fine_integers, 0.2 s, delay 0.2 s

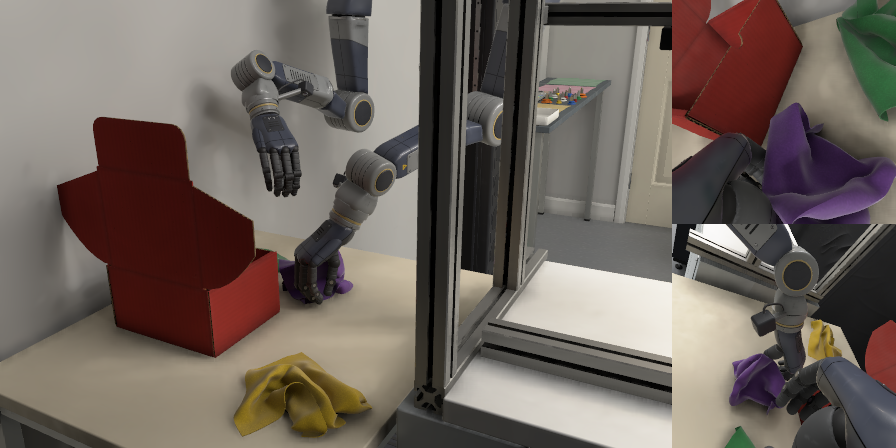R 415 -178 173, 0 0 -100, 57 82 0, 40, tips 15 19 125, 21 74 125, 4 74 126, -13 75 122, -28 76 109. L 509 -45 16, -8 6 -100, -74 66 10, 7, tips 15 -36 124, 21 -57 125, 4 -58 125, -13 -59 122, -28 -61 109. Base. Camera 1452 559 549, -81 -49 -34, -51 86 -3
41458,-17835,17348,-9461,-29929,-19,3981,1471,1917,12459,2085,7396,12539,416,7400,12562,-1260,7459,12176,-2755,7646,10938,50897,-4484,1635,12665,-28237,-1364,682,1484,-3553,12421,2088,-5662,12486,405,-5809,12487,-1267,-5924,12159,-2787,-6118,10941,0,0,0

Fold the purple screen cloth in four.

41485,-17828,17357,-9461,-29928,-13,4008,1485,1891,12461,2082,7403,12536,419,7408,12558,-1256,7466,12172,-2750,7666,10937,50174,-2273,1239,12640,-28213,-1465,816,1483,-3515,12428,2084,-6004,12541,403,-5816,12485,-1269,-5918,12161,-2770,-6191,10944,-19,3,0
